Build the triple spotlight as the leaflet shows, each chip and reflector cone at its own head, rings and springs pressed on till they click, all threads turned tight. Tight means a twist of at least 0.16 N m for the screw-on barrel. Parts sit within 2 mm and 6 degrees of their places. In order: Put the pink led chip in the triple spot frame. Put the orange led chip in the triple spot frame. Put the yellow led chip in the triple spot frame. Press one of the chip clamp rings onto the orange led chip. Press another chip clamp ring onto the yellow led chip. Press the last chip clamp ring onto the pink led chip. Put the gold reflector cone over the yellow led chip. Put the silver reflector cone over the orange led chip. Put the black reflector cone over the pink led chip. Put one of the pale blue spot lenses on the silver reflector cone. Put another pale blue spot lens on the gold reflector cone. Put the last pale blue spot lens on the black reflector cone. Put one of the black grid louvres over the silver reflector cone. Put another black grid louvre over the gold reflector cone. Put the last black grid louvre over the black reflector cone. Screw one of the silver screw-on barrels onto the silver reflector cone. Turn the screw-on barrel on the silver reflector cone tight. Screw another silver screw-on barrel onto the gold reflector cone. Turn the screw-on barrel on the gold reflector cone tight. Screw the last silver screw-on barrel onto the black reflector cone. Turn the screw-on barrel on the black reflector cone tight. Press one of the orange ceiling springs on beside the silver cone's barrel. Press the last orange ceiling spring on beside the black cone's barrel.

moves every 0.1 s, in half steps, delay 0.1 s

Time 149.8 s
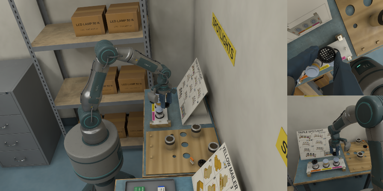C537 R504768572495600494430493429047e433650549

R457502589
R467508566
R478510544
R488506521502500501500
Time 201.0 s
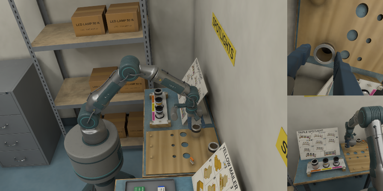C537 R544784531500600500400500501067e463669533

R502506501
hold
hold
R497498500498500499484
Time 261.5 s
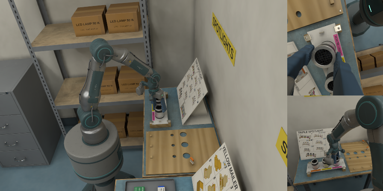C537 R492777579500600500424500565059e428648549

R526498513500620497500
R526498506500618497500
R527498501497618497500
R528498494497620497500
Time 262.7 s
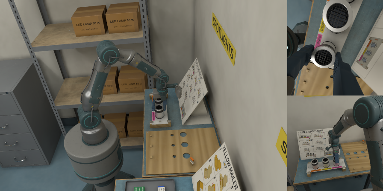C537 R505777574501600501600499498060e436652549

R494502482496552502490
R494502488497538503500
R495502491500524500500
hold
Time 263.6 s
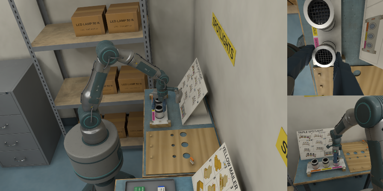C537 R505777571500600500594500465061e436651548

hold
R498488499
R500472497
R501454496500498500500
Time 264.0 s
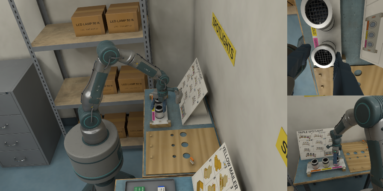C537 R505777571499600500593500464067e436651548

R502442491
R509448469500488500500
R521464435500470500500
R528482407500452500500
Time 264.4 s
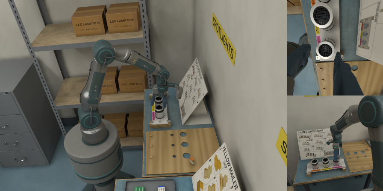C537 R506767569500600500594500467067e431649545

R532490400500440500500
R530496399500434500467
R530498401500428500500
R528498404500424500500
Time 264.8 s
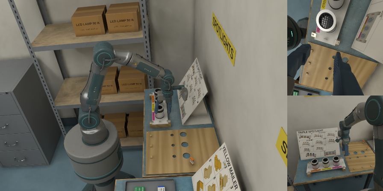C537 R512765549500600500600500507067e433649539

R527498409500424500500
R527498412500424500500
R528498414498424499500
R528498414500424497500
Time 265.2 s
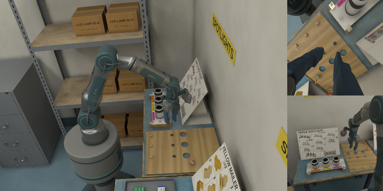C537 R518765530499600500582500558034e438651532

R525500415500424500500
R526498413500424500500
R528498414500424500500
R527498412498424499500
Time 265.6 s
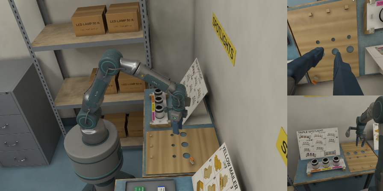C537 R524765512500600500540500592034e443654525

R528500407498424499500
R528506404498426499500
R529520406500432500500
R525542420500440500500
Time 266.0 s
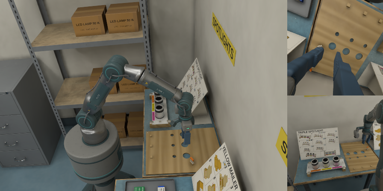C537 R531765492500600500486500599034e449659517

R518562443498452499500
R508562468498468499500
R503550487498484499500
R500530497
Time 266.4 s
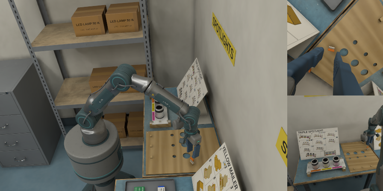C537 R535777479499600501453499588034e457667509

hold
hold
hold
hold
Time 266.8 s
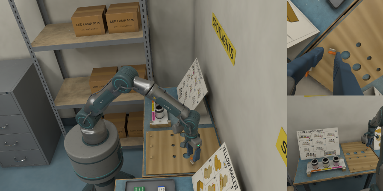C537 R535781478500600500451500587034e458669508

hold
R498498506
hold
hold
R499496502
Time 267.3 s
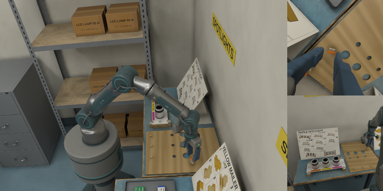C537 R535781479500600500451500587034e458668509

hold
R499498502
R496510505
R498522506
R498532506
R497532503
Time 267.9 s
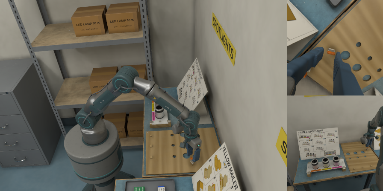C537 R535783479500600500451500587034e459669508

R497526500
R498516499
R500506500
hold
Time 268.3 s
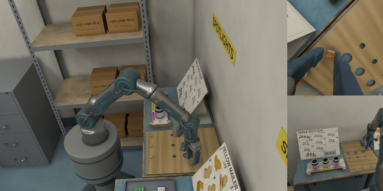C537 R535789479500600500451500587034e461672508

hold
R499496502500500500466
hold
hold
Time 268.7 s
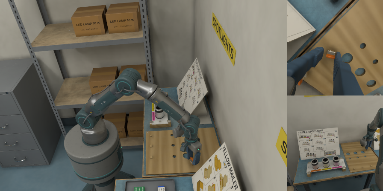C537 R535789479500600500451500587031e462672508

hold
hold
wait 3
R497474500
R497446503498498499500
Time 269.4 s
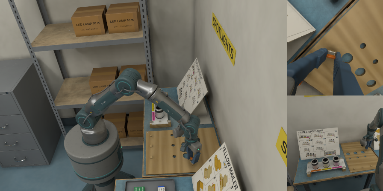C537 R535790479500600500451500587024e462672508

R498414506498494499500
R494398513500490500500
R493392525500488500500
R489398542500488500500
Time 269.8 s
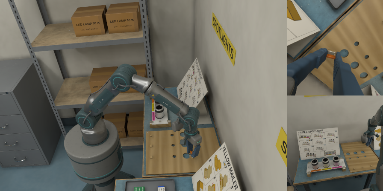C537 R535775480501600500447501585024e456666510

R482420567500486503500
R477446589500484503500
R473474604500482500500
R471490610500482500500
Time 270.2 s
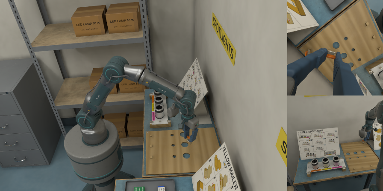C537 R532758493500600499439500579024e447658518

R470498611502482501500
R470498611502480501500
R470498611503480500500
R468498613503480500500
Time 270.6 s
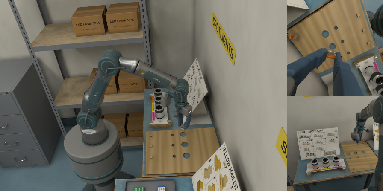C537 R526757516500600499429501570024e441653528

R470498611502478501500
R471498613502478501500
R472496611502478501500
R471496610502478501500
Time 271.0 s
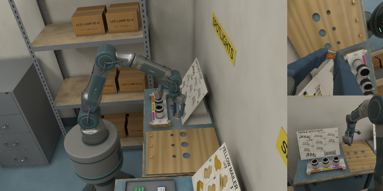C537 R520757539500600499419501559024e435650536

R470498611502478501500
R470498611503478500500
R471498610503478500500
R471498610503478500500
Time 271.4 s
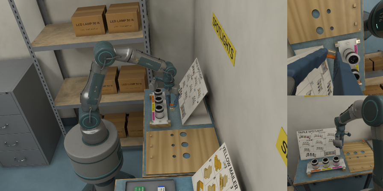C537 R514757562500600499411500545024e432649543

R471498610502478501500
R471498610502480501500
R471498610502480501500
R471498610503480500500
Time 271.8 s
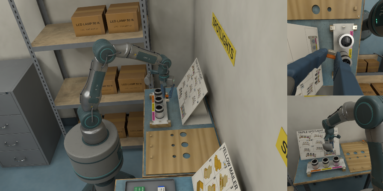C537 R508757585500600499405500531024e431650551

R474498610503480500500
R474498610503482500500
R474498610502484501500
R472500608502484501500
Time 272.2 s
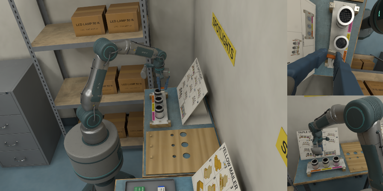C537 R503757608500600499401500517024e432652560

R472512606503486500500
R472528598503486500500
R478554575503488500500
R487572548503490500500
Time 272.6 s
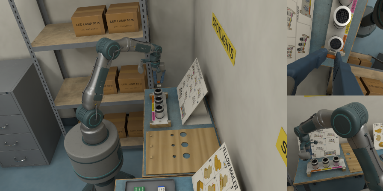C537 R497760631500600499400500507024e434657572

R492568522
R498548506
R498524499500500500500
hold
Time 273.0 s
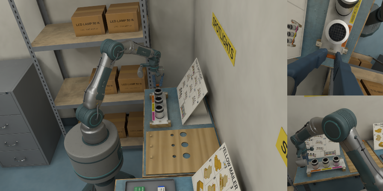C537 R495774638500600500400500502024e437662579

hold
hold
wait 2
R499496494
hold
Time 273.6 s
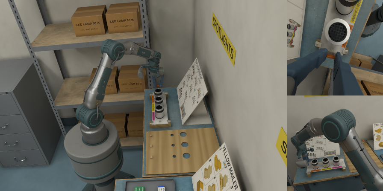C537 R495775638500600499400500502024e438663579

hold
hold
R498500499
R498504499
R498510499502500501500
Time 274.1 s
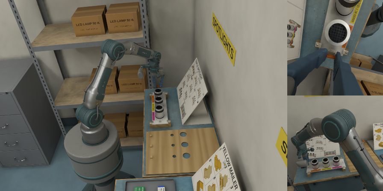C537 R496775637500600499400500502024e438663579

R498514499
R498516499
R497516497
R497514497
